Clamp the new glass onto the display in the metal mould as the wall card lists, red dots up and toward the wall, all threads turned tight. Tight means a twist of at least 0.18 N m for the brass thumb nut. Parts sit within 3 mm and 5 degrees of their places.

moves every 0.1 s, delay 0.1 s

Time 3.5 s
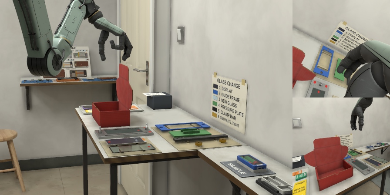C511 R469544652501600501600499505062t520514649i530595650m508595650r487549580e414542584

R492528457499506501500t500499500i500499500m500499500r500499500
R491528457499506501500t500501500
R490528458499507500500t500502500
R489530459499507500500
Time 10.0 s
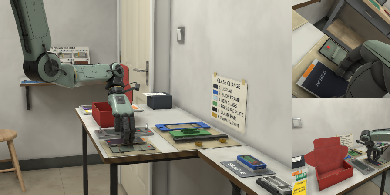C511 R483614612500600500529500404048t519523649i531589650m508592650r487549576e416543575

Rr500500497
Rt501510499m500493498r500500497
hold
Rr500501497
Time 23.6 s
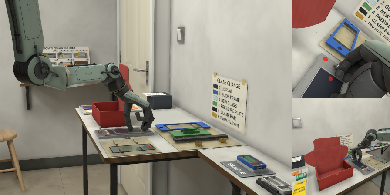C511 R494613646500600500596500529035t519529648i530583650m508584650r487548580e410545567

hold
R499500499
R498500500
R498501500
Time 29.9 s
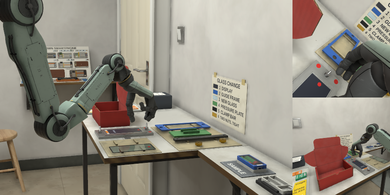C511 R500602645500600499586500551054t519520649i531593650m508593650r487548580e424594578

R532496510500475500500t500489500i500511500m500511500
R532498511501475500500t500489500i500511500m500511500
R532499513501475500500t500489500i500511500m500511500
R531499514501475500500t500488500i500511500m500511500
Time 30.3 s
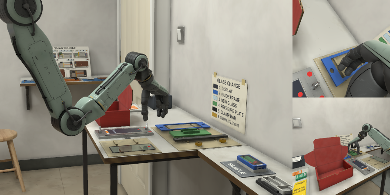C511 R514601650500600499560501580082t519506649i531607650m508607650r487548580e439589583

R531500515501475500500t500488500i500511500m500511500
R530501515501475500500
R528502516500476500500
R526504516500478500500
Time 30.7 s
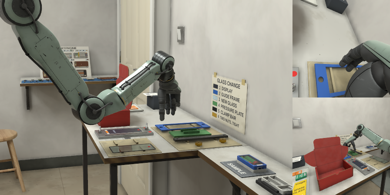C511 R527601656500600499526501597105t519494649i531618650m508618650r487548580e456579588

R524504515501479500500
R521504514501481500500
R518504514500484499500
R515505513500485499500
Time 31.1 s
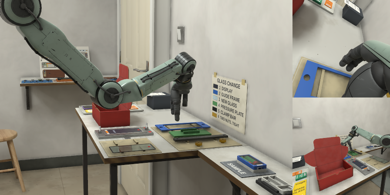C511 R537603663500600499496501600105t519494649i531618650m508618650r487548580e470566594

R513505513501485500500
R510507512501487500500
R507508512500488499500
R504510510500491499500
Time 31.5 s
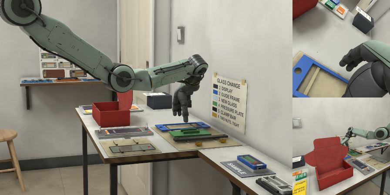C511 R542606668500600499474501597105t519494649i531618650m508618650r487548580e479552600

R501512505500496500500
R500512500500499500500
R500506499
hold
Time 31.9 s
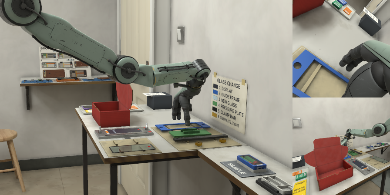C511 R542610670500600499470501596105t519494649i531618650m508618650r487548580e481548601

hold
R500504500
R500509500
R500510499501500500500
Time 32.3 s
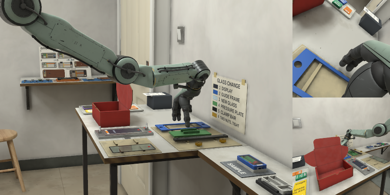C511 R542612669500600499471501596105t519494649i531618650m508618650r487548580e481548601

R500509499
R500507500
R500505500
R500503500
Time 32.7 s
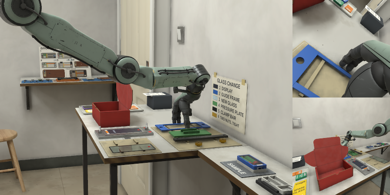C511 R542616669500600500471500596105t519494649i531618650m508618650r487548580e481548601

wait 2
Ri500499500m500499500
R500500500t500503500i500496500m500495500
Rt500507500i500492500m500492500
Rt500510500i500490500m500490500
Rt500509500i500497500m500501500
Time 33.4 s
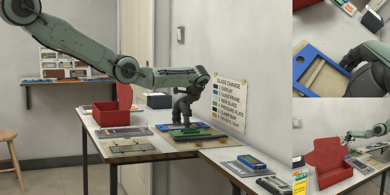C511 R542616670500600500471500596095t519499649i531612650m508615650r487548580e481548601

Rt500498500i500501500m500500499
Rt501501500i500498500m500498499r500500499
Rt501505501i499494501m500495500r500500496
Rt501508501
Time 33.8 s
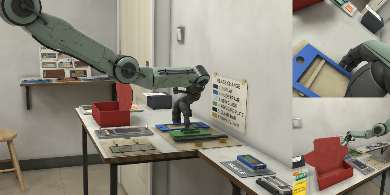C511 R542616669500600500471500596094t519500649i531611650m508615649r487548579e481548601

Rt500508501r500500496
Rt500510500i500493500m500496500r500500497
R500499500r500500497
R500498500r500501497
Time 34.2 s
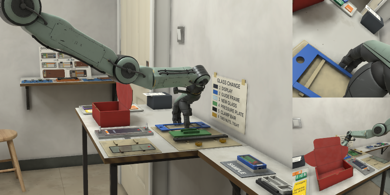C511 R542616669500600500471500596090t519502649i531611650m508612650r487548574e481548601

R500495500i500493500r500501497
R500492500t501510501r500501497
R500488500
R499487500r500501497
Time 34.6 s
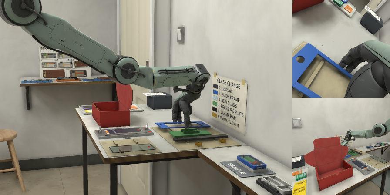C511 R542613669500600500471500596090t519502649i531610650m508611650r487550570e481549601

R500492500
hold
Ri499493501r500502499
hold
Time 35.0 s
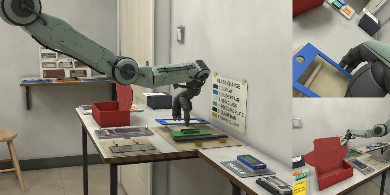C511 R542611669500600500471500596090t519502649i531610650m508611650r487550568e481549601

R500498500
R500490499
R499482497
R494482489
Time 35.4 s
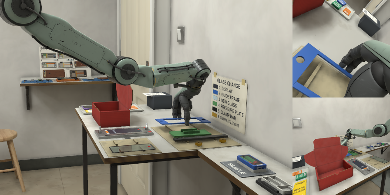C511 R542608669500600500471500596090t519502649i531610650m508611650r487552567e480550600

R488487480
R484491476
R477493477
R471495478
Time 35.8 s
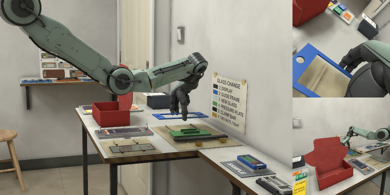C511 R537602661501600501471500596090t519502649i531610650m508611650r487552567e473562594

R466497479
R462497480
R457499480
R453500481499499501500
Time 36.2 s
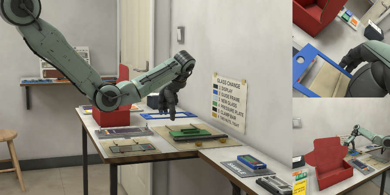C511 R521600652501600501471500596090t519502649i531610650m508611650r487552567e461576587

R450501483
R449503485
R449505488
R449507493
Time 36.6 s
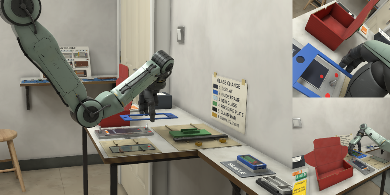C511 R499600644501600500470500595090t519502649i531610650m508611650r487552567e444587581

R452510499
R462513507
R475515511
R489516507
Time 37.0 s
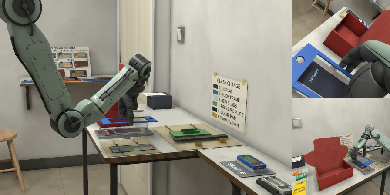C511 R480605645501600500470500595090t519502649i531610650m508611650r487552567e432592578

R497514502
R500507500
hold
hold
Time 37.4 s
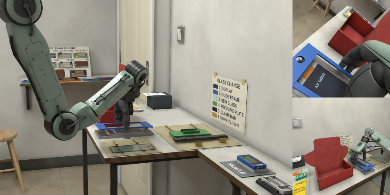C511 R479610646500600500470500595090t519502649i531610650m508611650r487552567e430593577

hold
R500500500500501500500
R500501500500502500500
R500503500
